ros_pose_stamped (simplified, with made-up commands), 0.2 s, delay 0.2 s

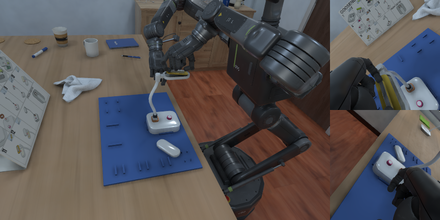R 429 -130 111, 0 0 -100, -1 100 0, 34, tips 15 13 110, 15 81 111, 6 43 74, -10 40 66, -21 39 60. L 424 54 259, -4 -1 -100, -100 4 3, 28, tips 16 -17 107, 16 -77 107, 7 -45 62, -10 -43 56, -22 -41 51. Base. Camera 679 696 626, -26 -74 -62, -96 27 8
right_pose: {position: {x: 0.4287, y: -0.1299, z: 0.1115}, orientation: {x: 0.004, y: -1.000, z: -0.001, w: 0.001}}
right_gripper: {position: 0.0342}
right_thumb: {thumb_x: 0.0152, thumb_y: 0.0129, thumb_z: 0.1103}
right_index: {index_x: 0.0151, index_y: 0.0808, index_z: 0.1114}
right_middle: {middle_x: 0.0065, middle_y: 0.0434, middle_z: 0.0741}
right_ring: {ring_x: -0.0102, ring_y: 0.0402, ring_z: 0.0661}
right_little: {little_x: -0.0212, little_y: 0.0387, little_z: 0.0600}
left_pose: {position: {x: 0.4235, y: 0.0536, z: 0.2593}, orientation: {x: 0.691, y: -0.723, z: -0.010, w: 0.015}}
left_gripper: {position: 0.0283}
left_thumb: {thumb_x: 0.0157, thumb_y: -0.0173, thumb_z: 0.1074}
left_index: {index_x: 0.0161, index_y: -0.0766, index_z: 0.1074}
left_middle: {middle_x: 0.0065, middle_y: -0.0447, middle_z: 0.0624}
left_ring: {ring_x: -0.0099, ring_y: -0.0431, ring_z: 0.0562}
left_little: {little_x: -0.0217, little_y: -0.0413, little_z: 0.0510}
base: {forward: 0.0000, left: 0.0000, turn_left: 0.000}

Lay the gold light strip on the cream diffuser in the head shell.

right_pose: {position: {x: 0.4289, y: -0.1302, z: 0.1114}, orientation: {x: 0.004, y: -1.000, z: -0.001, w: 0.001}}
right_thumb: {thumb_x: 0.0152, thumb_y: 0.0130, thumb_z: 0.1108}
right_index: {index_x: 0.0153, index_y: 0.0803, index_z: 0.1106}
right_middle: {middle_x: 0.0065, middle_y: 0.0438, middle_z: 0.0739}
right_ring: {ring_x: -0.0102, ring_y: 0.0404, ring_z: 0.0658}
right_little: {little_x: -0.0209, little_y: 0.0386, little_z: 0.0601}
left_pose: {position: {x: 0.4247, y: 0.0523, z: 0.2579}, orientation: {x: 0.703, y: -0.710, z: -0.008, w: 0.028}}
left_gripper: {position: 0.0129}
left_thumb: {thumb_x: 0.0160, thumb_y: -0.0257, thumb_z: 0.1057}
left_index: {index_x: 0.0170, index_y: -0.0694, index_z: 0.1061}
left_middle: {middle_x: 0.0065, middle_y: -0.0443, middle_z: 0.0630}
left_ring: {ring_x: -0.0101, ring_y: -0.0430, ring_z: 0.0559}
left_little: {little_x: -0.0209, little_y: -0.0405, little_z: 0.0516}
base: {forward: 0.0000, left: -0.0001, turn_left: 0.000}
